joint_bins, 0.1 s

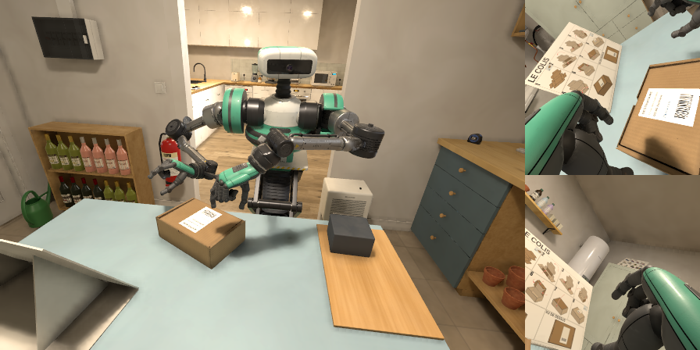R joints -19 67 -12 136 -60 -87 102, 440 -389 956, 73 -56 -39, 31 -24 92, 42, tips 15 7 124, 15 85 125, 7 44 74, -10 40 66, -21 39 59. L joints 96 17 -82 77 95 -51 -14, 560 -123 978, 6 -14 -99, -31 94 -15, 42, tips 15 -8 125, 15 -85 126, 6 -44 74, -10 -40 66, -21 -39 60. Torso joints 220. Base. Camera 1120 15 1341, -90 -7 -43, -10 99 4

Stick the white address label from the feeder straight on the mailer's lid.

113 133 146 126 134 126 133 111 128 128 128 128 128 128 128 128 128 128 128 128 128 128 128 125 142 134 137 131 129 125 112 128 128 128 128 128 128 128 128 128 128 128 128 128 128 128 128 128 128 128
